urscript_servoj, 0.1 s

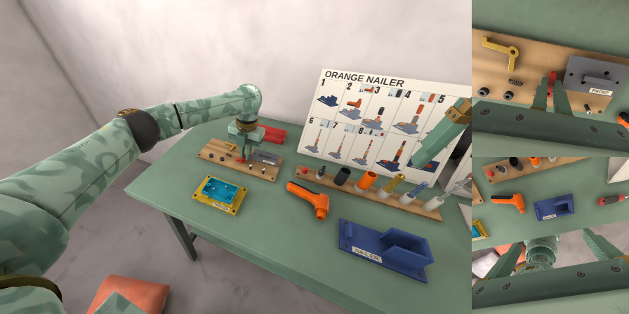R joints 131 43 -87 104 -115 134 -165, 469 -200 279, -1 -1 -100, 0 -100 1, 110. L joints 93 26 -79 68 115 -112 74, 631 186 27, -1 0 -100, -6 -100 0, 11. Torso joints 211. Base. Head 24 43. Camera 200 33 449, 67 29 -69, 40 -92 0
servoj([2.2792, 0.7567, -1.5177, 1.8143, -2.0085, 2.3404, -2.8837]) # right
rq_move(0) # right
servoj([1.6172, 0.4515, -1.3846, 1.1830, 2.0073, -1.9508, 1.2919]) # left
rq_move(229) # left
set_torso([0.211])
set_base([0.000, 0.000, 0.0000])
set_head([0.4117, 0.7557])

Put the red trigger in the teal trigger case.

servoj([1.6357, 0.4595, -1.3858, 1.2005, 2.0256, -1.9697, 1.3032]) # left
rq_move(238) # left
set_base([0.000, 0.000, -0.0001])
